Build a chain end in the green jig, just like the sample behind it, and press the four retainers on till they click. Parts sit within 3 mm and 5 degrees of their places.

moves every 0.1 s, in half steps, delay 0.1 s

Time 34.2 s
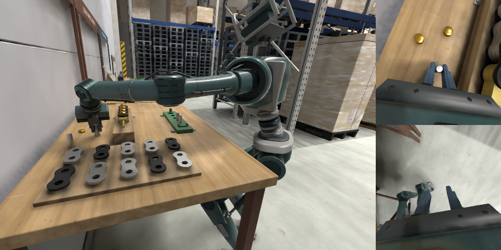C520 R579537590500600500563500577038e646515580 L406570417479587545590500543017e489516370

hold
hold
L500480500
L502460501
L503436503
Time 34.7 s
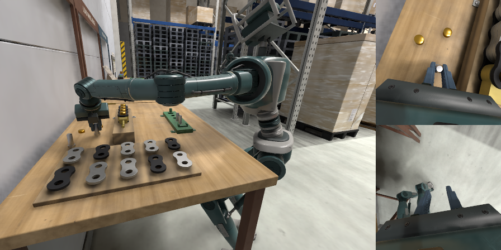C520 R579537590500600500563500577038e646515580 L406566417479587545590500543016e489515370

L507420510
L514410522
L523412535500498500500
L534430551500488500500
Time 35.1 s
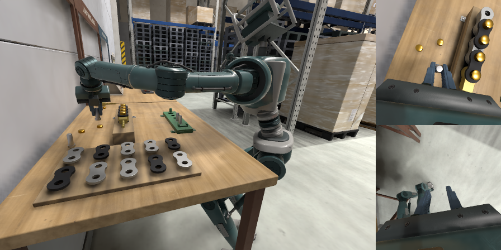C520 R579537590500600500563500577038e646515580 L409547422478587545590500544016e490509369

L543450564500476500500
L551474575501472498500
L556492579501474498500e503484497
L561500577501478498500
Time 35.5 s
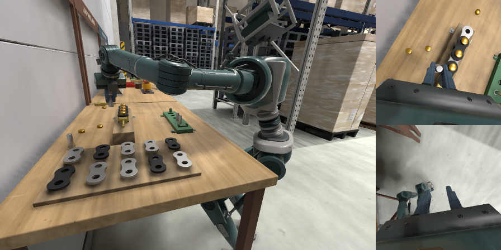C520 R579537590500600500563500577038e646515580 L418540435471587541582500558016e491507366

L568500571501478498500
L575502566500478500500
L578502560500476500500
L579502557501474498500
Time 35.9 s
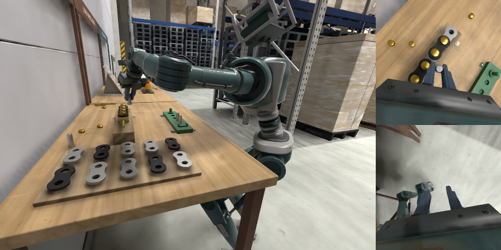C520 R579537590500600500563500577038e646515580 L436541452463586534569501573016e491504368

L584502552501474498500
L587502549499474497500
L588500548499476497500
L588500543500476500500
